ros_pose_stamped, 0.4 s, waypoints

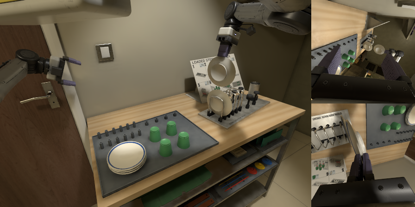R 477 -414 350, -24 21 -95, -72 62 32, 5. L 277 248 309, 65 -61 -45, 24 -39 89, 94. Base. Camera -296 -303 474, 86 25 -45, 25 -97 -6
right_pose: {position: {x: 0.4770, y: -0.4138, z: 0.3500}, orientation: {x: 0.412, y: -0.897, z: -0.147, w: 0.065}}
right_gripper: {position: 0.0048}
left_pose: {position: {x: 0.2765, y: 0.2480, z: 0.3092}, orientation: {x: 0.799, y: 0.292, z: 0.239, w: 0.468}}
left_gripper: {position: 0.0940}
base: {forward: 0.0000, left: 0.0000, turn_left: 0.000}

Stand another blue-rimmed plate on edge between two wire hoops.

right_pose: {position: {x: 0.5035, y: -0.4488, z: 0.3144}, orientation: {x: 0.405, y: -0.897, z: -0.161, w: 0.075}}
right_gripper: {position: 0.0000}
left_pose: {position: {x: 0.2765, y: 0.2482, z: 0.3096}, orientation: {x: 0.799, y: 0.292, z: 0.239, w: 0.468}}
base: {forward: 0.0001, left: -0.0002, turn_left: 0.000}
